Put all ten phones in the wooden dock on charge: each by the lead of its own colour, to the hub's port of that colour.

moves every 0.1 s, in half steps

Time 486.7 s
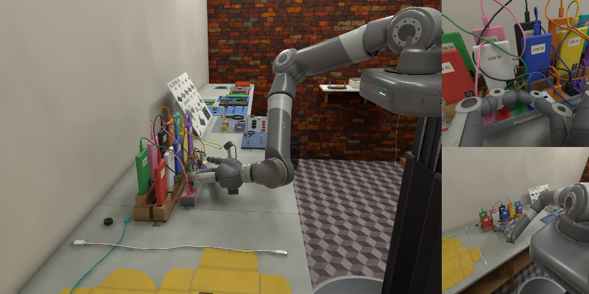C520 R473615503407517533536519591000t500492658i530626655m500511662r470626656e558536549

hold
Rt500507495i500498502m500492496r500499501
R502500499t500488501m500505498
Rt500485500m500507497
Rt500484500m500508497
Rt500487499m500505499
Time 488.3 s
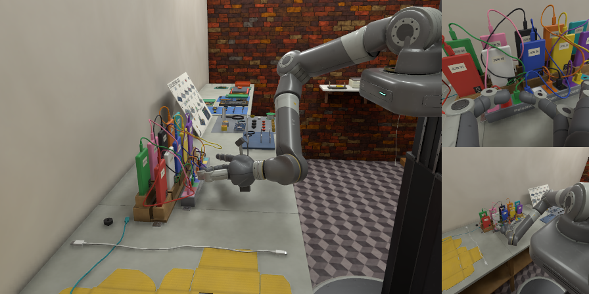C520 R484610500407517533536519591014t500479658i530624657m500517660r470625657e563538554

R583462481500500496500e536508528
R572468469499498492500
R547478447497496484500t500501500
R520488426497494473500e473496479
R501496406496492465500e450490460
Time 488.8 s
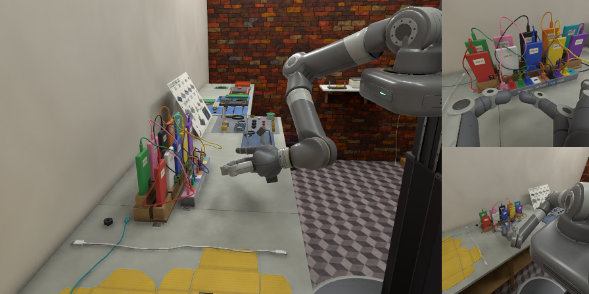C520 R500603488409530529535516592013t500481658i530624657m500517660r470625657e566539556

R493502392495488459500e444488450
R501506386495486452500e438478446
R511504389493486449500e441476445
R524504394494486446500e453484451
R537506404493484444500e462484458
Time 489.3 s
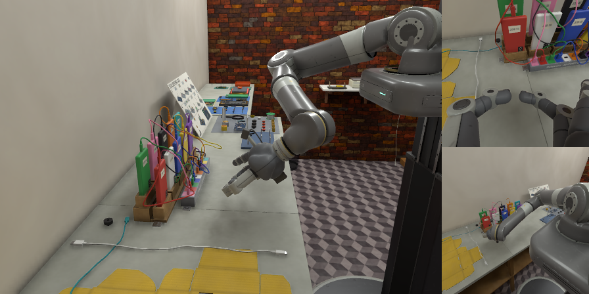C520 R502605458429568518529505595013t500481658i530624657m500517660r470625657e551536542

R550506415494484441500e467486460
R562504426496484441500e471488463
R570506435496486441500e475492463
R578508443496486441500e477492462
R572514445499488446500e478500459
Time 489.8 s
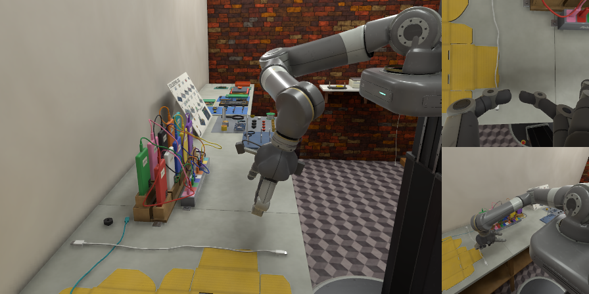C520 R521607437474596508515496599013t500481658i530624657m500517660r470625657e543532530

R557524445500490454500e480514448
R535536450500492465500e487526449
R515542459501496478500e494532455
R503538472
R498528486499500498500
